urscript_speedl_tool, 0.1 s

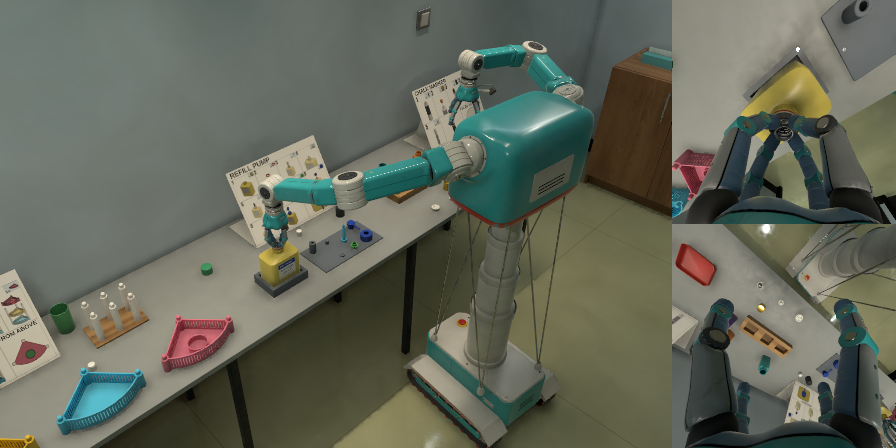R 451 1014 2010, -1 100 -1, -80 -1 -60, 126, tips 0 -73 123, 72 0 123, 0 72 123, -72 0 123. L -232 1224 1551, -2 100 0, 67 1 74, 17, tips 0 16 123, 15 0 123, 0 -15 123, -15 0 123. Base. Camera 1396, -2 60 80, 100 3 0

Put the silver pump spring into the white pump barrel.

speedl(in_tool([0.000, 0.000, 0.000, 0.00, 0.00, 0.00]), a=5) # right
rq_move(0) # right
set_thumb([0.000, 0.000, 0.000]) # right
set_index([0.000, 0.000, 0.000]) # right
set_middle([0.000, 0.000, 0.000]) # right
set_ring([0.000, 0.000, 0.000]) # right
speedl(in_tool([0.000, 0.000, 0.000, 0.00, 0.00, 0.00]), a=5) # left
rq_move(222) # left
set_thumb([0.000, 0.023, 0.006]) # left
set_index([0.021, 0.005, 0.005]) # left
set_middle([0.000, -0.025, 0.005]) # left
set_ring([-0.021, 0.005, 0.005]) # left
set_base([0.000, 0.000, 0.00])
